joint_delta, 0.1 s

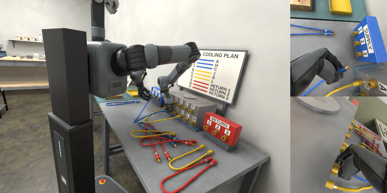R joints 93 51 -114 89 -85 76 -6, 514 -194 874, 21 16 -97, -47 -85 -24, 9, tips 17 37 122, 25 63 124, 6 62 124, -14 43 57. L joints 94 47 -102 109 -117 49 10, 502 -31 930, 36 -74 -57, -23 -66 71, 9, tips 16 -32 123, 24 -57 126, 6 -57 124, -13 -42 57. Torso joints 685. Base. Camera -397 -628 1279, 77 56 -30, 60 -80 8

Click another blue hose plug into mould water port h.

R500500501498500500499491t500499500i500501500m500501500r500500500 L500500500500500500500491t505467485i498523490m500515492r500501501 B500500500
